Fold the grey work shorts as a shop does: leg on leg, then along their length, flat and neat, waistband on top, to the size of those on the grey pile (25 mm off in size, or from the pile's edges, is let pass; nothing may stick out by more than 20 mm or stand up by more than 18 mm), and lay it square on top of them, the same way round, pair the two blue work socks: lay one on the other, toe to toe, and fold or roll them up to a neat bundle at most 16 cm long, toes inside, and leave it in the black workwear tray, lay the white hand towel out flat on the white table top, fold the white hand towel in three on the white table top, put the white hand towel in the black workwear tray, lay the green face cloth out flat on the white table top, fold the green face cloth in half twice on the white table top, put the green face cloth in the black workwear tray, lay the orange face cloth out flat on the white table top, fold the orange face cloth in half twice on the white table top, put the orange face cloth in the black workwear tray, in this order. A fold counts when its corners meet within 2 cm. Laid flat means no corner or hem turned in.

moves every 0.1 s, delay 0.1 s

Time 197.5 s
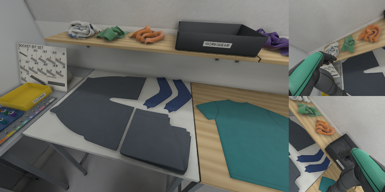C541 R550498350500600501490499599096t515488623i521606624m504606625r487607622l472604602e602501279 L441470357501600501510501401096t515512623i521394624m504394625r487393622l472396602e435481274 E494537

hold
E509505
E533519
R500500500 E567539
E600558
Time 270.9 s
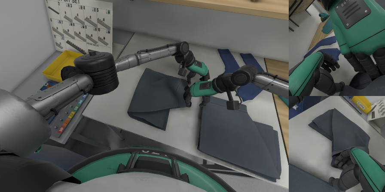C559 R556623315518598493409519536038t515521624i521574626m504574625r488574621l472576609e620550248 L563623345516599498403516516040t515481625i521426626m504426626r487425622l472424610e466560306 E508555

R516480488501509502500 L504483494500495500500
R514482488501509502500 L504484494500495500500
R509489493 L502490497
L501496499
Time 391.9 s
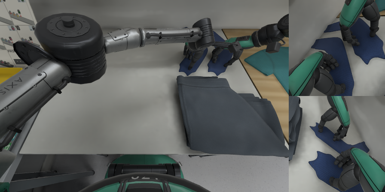C559 R588599359500600501418500557036t515521624i521572625m504572625r488573622l472575609e611559264 L554599358500600501463501407050t515486624i521421625m504421625r487420622l472418610e467537299 E500548

L494504500499503501500
L484504499499507501500i501500500
Ri500502500 L475504500498509501500
R499504500498500499500m500501500 L472504500498510500500
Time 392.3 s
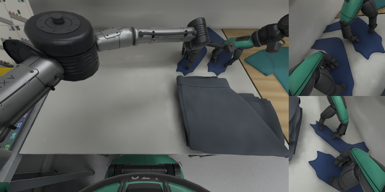C559 R588599359500600501418499557036t515521624i521572625m505572625r488573622l472575609e611559264 L549599358500600501456501410050t515486624i521420625m504420625r487420622l472418610e463537301 E500548

L472504499499510500500m500500501
R500504500499500500500 L472504498499510501500t499500501
R500504499m499502501 L472504498498510501500i500501500
Ri501501500 L472504498498510501500
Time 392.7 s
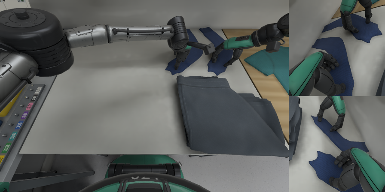C559 R588599358500600500418500558036t515521624i521573625m504572625r488573622l472575609e611559265 L538599357500600501443501418050t515486625i522420625m504420626r487420622l472418610e448537303 E500548

L472504498498510501500i499501500
Rt501500500m500502501 L472504498498510500500
R500505500i500500501 L472504498499510500500t500501499
L472504497499509501500
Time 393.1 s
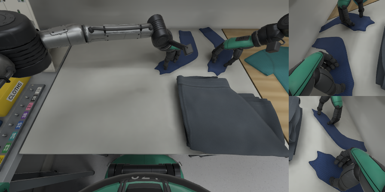C559 R588599358500600500418500558036t515522624i522573625m504572625r488573622l472575609e611559264 L527599356500600500432501427049t515485625i521421625m504420626r487420622l472418610e435537303 E500548

R500504500 L473504497498509501500m500500499
L473504497498510501500
Rm500502501 L472504496499510501500i500499500
L472504496499509501500
